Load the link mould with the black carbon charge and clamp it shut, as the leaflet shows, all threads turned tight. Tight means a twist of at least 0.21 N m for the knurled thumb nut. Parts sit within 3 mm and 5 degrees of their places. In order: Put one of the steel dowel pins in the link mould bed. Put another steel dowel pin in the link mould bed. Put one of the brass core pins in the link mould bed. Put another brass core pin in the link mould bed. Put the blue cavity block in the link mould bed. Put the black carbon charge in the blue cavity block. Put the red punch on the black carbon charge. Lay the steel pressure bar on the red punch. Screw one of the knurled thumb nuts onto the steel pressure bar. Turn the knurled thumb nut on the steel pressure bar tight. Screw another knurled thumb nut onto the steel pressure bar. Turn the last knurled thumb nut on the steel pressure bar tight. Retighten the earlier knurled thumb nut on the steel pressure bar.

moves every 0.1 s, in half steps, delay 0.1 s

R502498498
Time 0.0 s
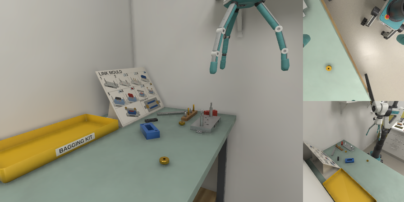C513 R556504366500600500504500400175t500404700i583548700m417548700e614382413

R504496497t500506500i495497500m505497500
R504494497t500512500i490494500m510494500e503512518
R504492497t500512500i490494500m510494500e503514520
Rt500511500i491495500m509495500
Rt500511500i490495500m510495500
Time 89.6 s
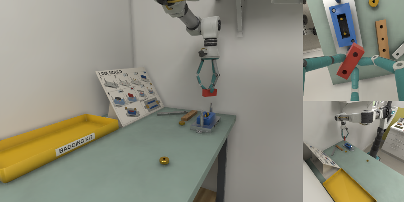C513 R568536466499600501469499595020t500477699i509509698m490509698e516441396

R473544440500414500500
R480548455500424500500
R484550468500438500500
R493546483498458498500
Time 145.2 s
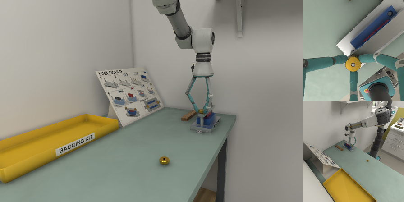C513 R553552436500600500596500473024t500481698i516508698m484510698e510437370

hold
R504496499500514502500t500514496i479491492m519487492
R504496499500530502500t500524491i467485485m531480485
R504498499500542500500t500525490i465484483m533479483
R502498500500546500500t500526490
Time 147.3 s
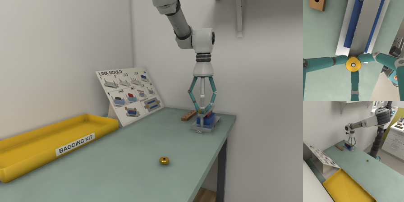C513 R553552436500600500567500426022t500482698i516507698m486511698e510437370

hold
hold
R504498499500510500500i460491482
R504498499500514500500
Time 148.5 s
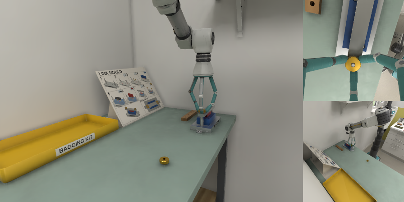C513 R553552436500600500562500421023t500482698i515509698m485509698e510437370

R502496500500458502500t500499500i502499500m500502500
R500496500500416502500t500499500i502500500m499501500
R502496500500388502500t500499500m499501500
R502496500500382500500
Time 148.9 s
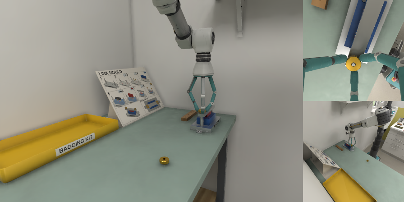C513 R553552436500600500577500436028t500480698i518510699m483511699e510437369

R502498500500414500500
Rt500501500
hold
hold
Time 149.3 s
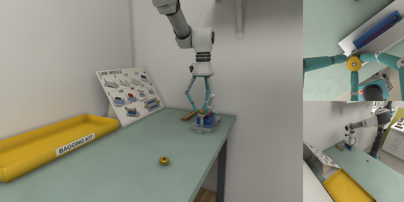C513 R552552436500600500599500486029t500479698i519510699m483512699e509438369

Ri499498499
Rt500499502i501502501m500498501
R504498499t500501502m502497501
R504498499500502500500t500502501
R504498499500504500500t500505500m504497500
R504498501500504500500t500501500m500499500
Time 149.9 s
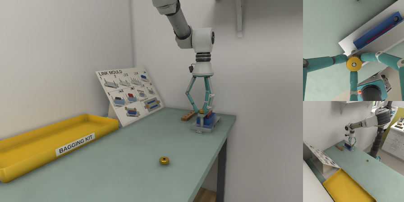C513 R552552436500600500599500486029t500480700i520511699m483511700e509438369

R504498501500504500500t500509497i489494497m511493496
R504498501500504500500t500515494i481489493m519488492
R504498501500504500500t500518493i479488492m523486490
R504498499500506500500t500520493i477487491m527484488
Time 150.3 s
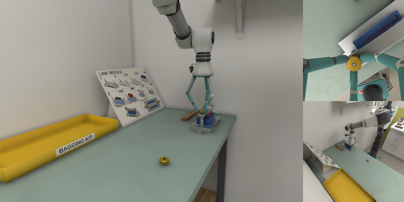C513 R552552436500600500599500484025t500482699i517510699m484510700e509438369

R504496499500510500500t500520493i477486490m528484488
R504496499500514500500t500523491i473484488m531482485
R504496501500522500500t500520493i477486490m527484488
R504496501500528500500i476487490
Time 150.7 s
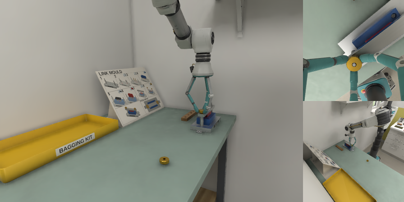C513 R552552436500600500598500479023t500483698i517509698m485510699e509438369

R504496501500534500500t500522492i472485488m529481486
R506496501500536500500t500525490i467485485m532478483
R506496501500536500500t500528489i463484483m534474481
R506496501500534500500i462486483m533473481
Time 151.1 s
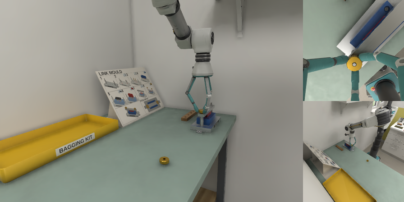C513 R552552436500600500592500461023t500483698i518507698m487512699e509438369

R506496501502528500500m531472481
R507496503502520500500i460489483m530471482
R504498499500494500500i459490483m528469482
hold
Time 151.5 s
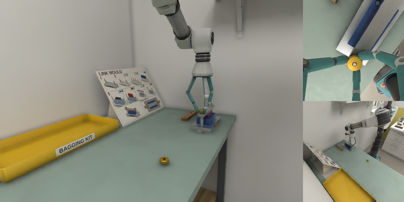C513 R552552436500600500584500446023t500484698i519505698m489513699e509438369

Ri458492483m527467482
hold
Ri458492483m528467481
R504498499500504500500
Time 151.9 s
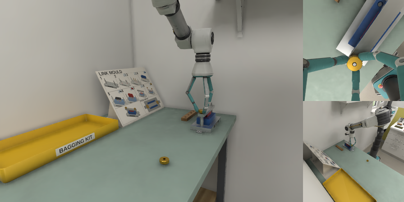C513 R552552436500600500587500451023t500484698i519506698m488512699e509438369

R504498499500510500500i458493483m527466481
R504498499500514500500
Ri457494483m527464481
hold
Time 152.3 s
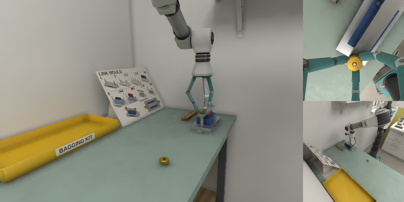C513 R552552436500600500585500447023t500484698i519506698m488512699e509438369

Ri457495483m526463481
hold
Rt501528489i457496482
R504496499t500518493i473492490m522479488
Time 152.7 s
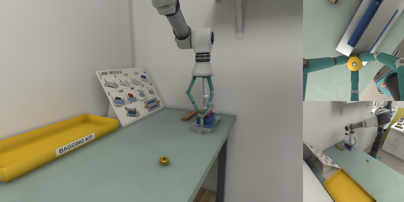C513 R552552436500600500585500447022t500483698i518508698m487510699e509438369

Rt500504498i494498498m505495498
Rt500499500i502498500m500501500
Rt500499500i502499500m499501500
Rt500499500i502500500m499501500
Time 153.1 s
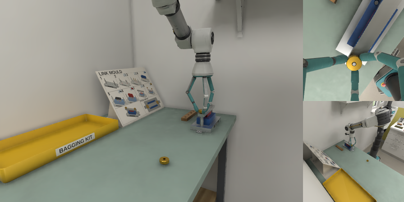C513 R552552436500600500584500446027t500481698i520509699m486512699e509438369

Rt500499500i502501500m498501500
R502490500t500495500i504504500m493503500
R502468500t500493501m493502500
R504448499t500495501i501503501m494501500
R504438499m497499500
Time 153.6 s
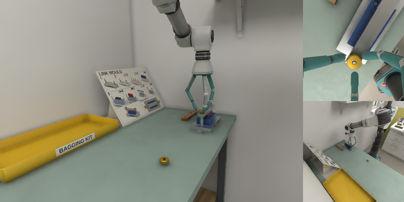C513 R552549436500600500584499446039t500474699i524512699m479515699e509437368

R504442497
R504462499
Ri500501500
Rt500499500
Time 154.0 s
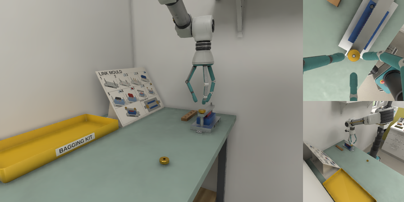C513 R552541436500600500584500446040t500474699i523513700m477513699e510434365

R502498500
hold
hold
R494502487500488502500t500499500i501500500m499501500
R485506474501472504500t500494500i506503500m494503500
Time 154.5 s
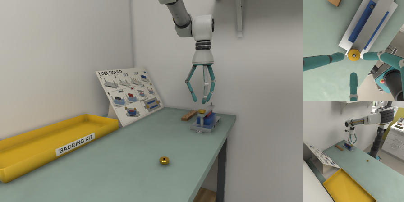C513 R552540436500600500584500446041t500473699i523514700m477513699e510434365

R474512458501450504500t500492500i507504500m493504500
R468514447501432506500t500494500m494503500
R465516441503418506500
R466516443503410508500
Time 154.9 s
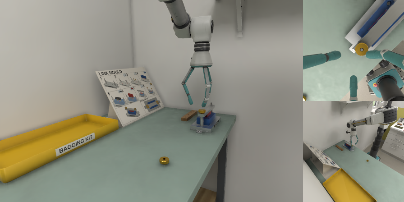C513 R547543429498600500597502474056t500465699i530517700m470517699e510432356

R468516445505406507500
R469514449505406507500
R471514450507406507500
R471514452507404507500
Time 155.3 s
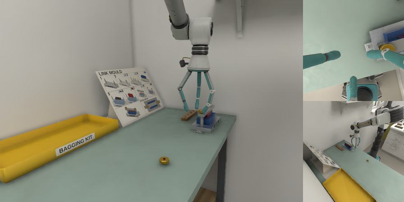C513 R541546419494600501595506530057t500465699i530517700m470517699e511431346

R474514454509404506500
R474512456511404506500
R474512456511404506500
R474512456511404506500
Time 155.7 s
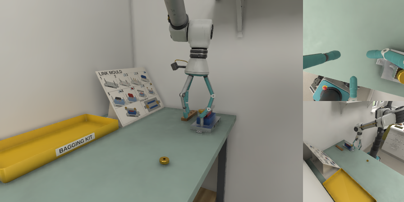C513 R536548412490599502568506573057t500465699i530517700m470517699e512432339

R476512457513404506500
R474512458515404505500
R474512456515404505500
R474512456515404505500
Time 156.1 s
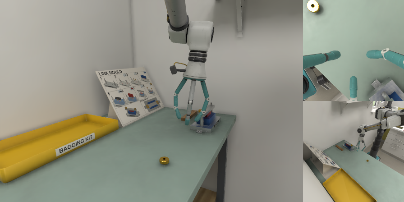C513 R531551405486599502517500599057t500465699i530517700m470517699e514435329

R474512456517404505500
R474512456519404505500
R474512454519404505500e525542437
R474512454521406504500
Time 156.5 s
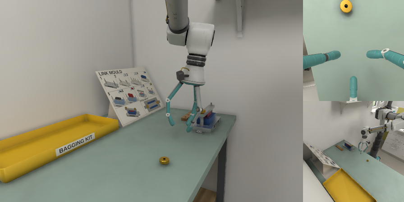C513 R524554396481598503454488588057t500465699i530517700m470517699e519444314

R472514454521408502500
R471514452521408502500
R469516449523408502500
R466516445523410504500
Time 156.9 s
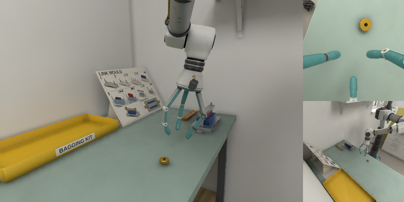C513 R520556389478597504418479553057t500465699i530517700m470517699e525450304

R466516443523414504500
R465516441521420504500e559548441
R469514449517436503500e549532453
R475512460513456502500
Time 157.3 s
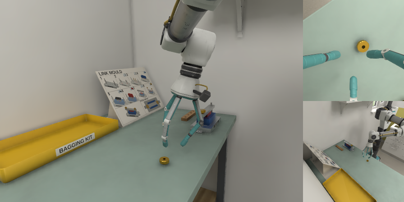C513 R513559379474596504404474501057t500465699i530517700m470517699e535459291

R488506478506476501500
hold
hold
hold
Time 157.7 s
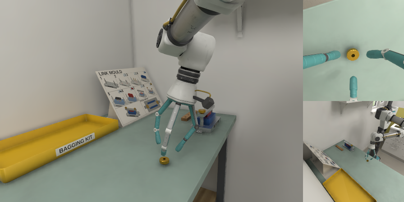C513 R509561373472596504406474480057t500465699i530517700m470517699e541462286

R502498500
hold
R496506499498500490500t500506500i495497500m505497500
R486524500497498470500t500511500i490494500m510495500
R480540502495498458500t500512500i489494500m510494500
